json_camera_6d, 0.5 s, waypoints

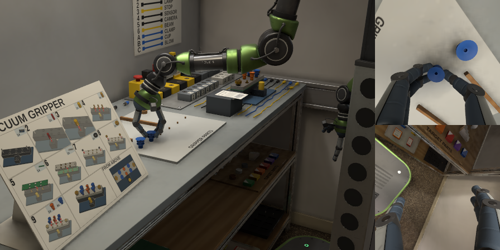R 605 78 1851, -15 64 75, -3 -76 64, 126, tips 0 -75 146, 12 74 147, -12 74 147. L -124 26 1469, 5 93 37, -97 14 -21, 17, tips 0 17 146, 12 -17 147, -12 -16 146. Base. Camera 1440, 1 -94 -35
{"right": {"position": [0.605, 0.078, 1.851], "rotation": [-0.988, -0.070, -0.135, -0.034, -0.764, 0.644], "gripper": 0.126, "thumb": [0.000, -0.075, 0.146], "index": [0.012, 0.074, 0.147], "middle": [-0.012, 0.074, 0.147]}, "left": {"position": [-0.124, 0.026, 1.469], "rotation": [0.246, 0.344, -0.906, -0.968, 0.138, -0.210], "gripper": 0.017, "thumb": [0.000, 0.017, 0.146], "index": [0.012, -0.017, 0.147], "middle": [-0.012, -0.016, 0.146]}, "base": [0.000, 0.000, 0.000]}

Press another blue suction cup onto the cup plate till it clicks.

{"right": {"position": [0.606, 0.078, 1.851], "rotation": [-0.988, -0.071, -0.136, -0.034, -0.764, 0.645], "gripper": 0.126, "thumb": [0.000, -0.075, 0.146], "index": [0.012, 0.074, 0.147], "middle": [-0.012, 0.074, 0.147]}, "left": {"position": [-0.119, -0.054, 1.448], "rotation": [0.230, 0.346, -0.909, -0.972, 0.132, -0.196], "gripper": 0.002, "thumb": [0.000, 0.010, 0.143], "index": [0.012, -0.010, 0.145], "middle": [-0.012, -0.012, 0.145]}, "base": [0.000, 0.000, 0.000]}
